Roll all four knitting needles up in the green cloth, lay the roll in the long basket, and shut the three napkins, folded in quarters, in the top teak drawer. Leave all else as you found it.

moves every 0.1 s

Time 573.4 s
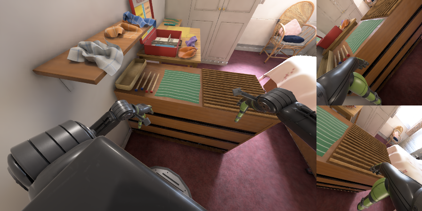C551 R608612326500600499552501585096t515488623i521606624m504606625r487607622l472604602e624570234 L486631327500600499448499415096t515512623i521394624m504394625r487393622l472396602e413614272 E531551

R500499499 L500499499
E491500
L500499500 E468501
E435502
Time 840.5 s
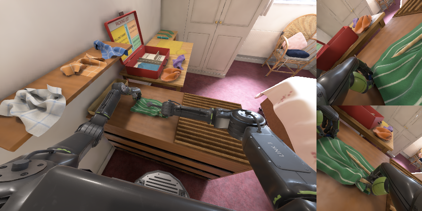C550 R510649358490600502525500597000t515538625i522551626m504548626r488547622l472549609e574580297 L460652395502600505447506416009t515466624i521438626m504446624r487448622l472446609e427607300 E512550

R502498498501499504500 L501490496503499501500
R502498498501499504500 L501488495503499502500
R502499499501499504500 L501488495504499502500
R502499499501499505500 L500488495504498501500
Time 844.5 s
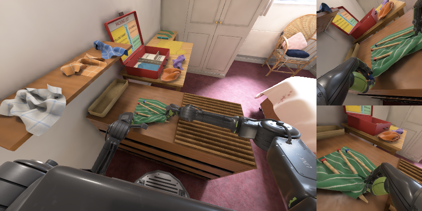C550 R514649355459591501503500600000t515538625i522551626m504547626r488547622l472549609e594581288 L459642333494599514511514402009t518466624i521438627m504447624r487448622l472446609e429628243 E512550

L502502494499499499500e496499498
hold
Rt501511497
Rt501510497i499493497
hold
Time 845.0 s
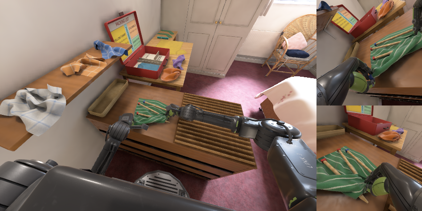C550 R515649354459591501502500600000t515537625i521551625m504547626r488547622l472549609e594581288 L459642333495599513511514402009t518466624i521438627m504447624r487448622l472446609e428628242 E512550

hold
R499499499
hold
Ri499493498 L500500499
R500499500
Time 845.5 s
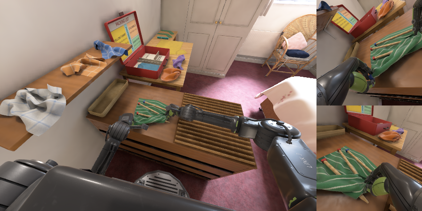C550 R514649354459591501502500600000t515537625i521551626m504547626r488547622l472549609e594581288 L459642333495599513511514402009t518466624i521438627m504447624r487448622l472446609e428628242 E512550

L500499499
hold
hold
R500499499
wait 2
Rt501511497 L500502501500501500500
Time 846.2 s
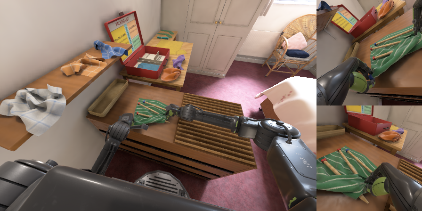C550 R514649355459591501502500600000t515537625i521550626m504547626r488547622l472549609e594581288 L459643333495599513511514402009t518466624i521438627m504447624r487448622l472446609e428628242 E512550

Ri499493497 L499505504499502499500
L499508507498503498500
L499510508497504498500
L500511507497504499500
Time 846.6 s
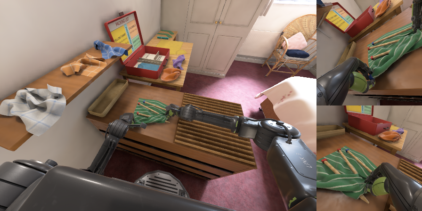C550 R514649355459591501502500600000t515538625i521551626m504547626r488547622l472549609e594581288 L459647336498599510507510401009t518466624i521438627m504447624r487448622l472446609e426627244 E512550

L500510507497503499500
L499507506498502499500
L500505504499502499500
L500503501t498490497i500510497m500499500r500499500l500499500
